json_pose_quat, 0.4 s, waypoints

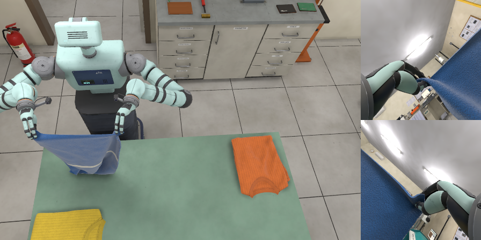R 508 -150 1376, 82 21 -53, 51 13 85, 0, tips 13 38 102, 17 48 105, 3 48 104. L 512 162 1377, 82 -23 -53, -51 14 -85, 0, tips 14 -38 102, 19 -51 106, 3 -44 103. Base. Camera 984 292 2289, -48 10 -87, 10 99 6
{"right": {"position": [0.508, -0.150, 1.376], "rotation": [0.297, 0.534, 0.692, 0.384], "gripper": 0.000, "thumb": [0.013, 0.038, 0.102], "index": [0.017, 0.048, 0.105], "middle": [0.003, 0.048, 0.104]}, "left": {"position": [0.512, 0.162, 1.377], "rotation": [0.294, -0.527, 0.697, -0.389], "gripper": 0.000, "thumb": [0.014, -0.038, 0.102], "index": [0.019, -0.051, 0.106], "middle": [0.003, -0.044, 0.103]}, "base": [0.000, 0.000, 0.000]}

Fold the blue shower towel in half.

{"right": {"position": [0.510, -0.154, 1.418], "rotation": [0.313, 0.525, 0.680, 0.405], "thumb": [0.017, 0.066, 0.084], "index": [0.017, 0.025, 0.092], "middle": [0.004, 0.037, 0.099]}, "left": {"position": [0.514, 0.161, 1.420], "rotation": [0.310, -0.517, 0.685, -0.409], "thumb": [0.018, -0.066, 0.083], "index": [0.017, -0.026, 0.093], "middle": [0.004, -0.036, 0.098]}}
